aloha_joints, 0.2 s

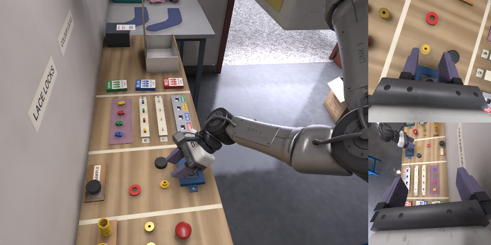R joints 80 34 -76 90 -59 58 -50, 567 -33 408, -6 82 -57, 100 9 1, 94. L joints 41 68 -94 120 -9 -59 -77, 396 351 72, 69 11 -71, 16 -99 0, 40. Torso joints 430. Camera 478 745 638, -16 -69 -70, -98 17 6
[0.712, 1.190, -1.648, 2.101, -0.148, -1.028, -1.336, 0.42, 1.402, 0.592, -1.319, 1.566, -1.035, 1.010, -0.871, 1.00, 0.430]

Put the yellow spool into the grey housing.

[0.726, 1.142, -1.632, 2.041, -0.093, -1.090, -1.288, 0.42, 1.401, 0.593, -1.319, 1.567, -1.035, 1.009, -0.871, 1.00, 0.430]
